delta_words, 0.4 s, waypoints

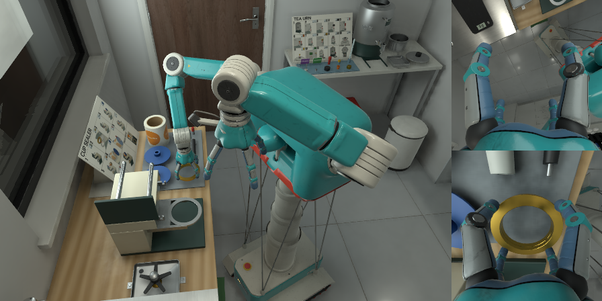R -212 1136 1044, 0 100 0, 77 0 -63, 109, tips 0 -62 124, 62 0 124, 0 61 124, -61 0 123. L 7 540 515, 0 100 0, -49 0 87, 126, tips 0 73 123, 73 0 123, 0 -73 123, -73 0 123. Base. Camera 1190, -2 70 72, 100 3 0

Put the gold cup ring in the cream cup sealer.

R right 12 up 88 near 51 close 15t500530499i454500495m500454494r546500495 L right 1 tipaway 0 B500500500
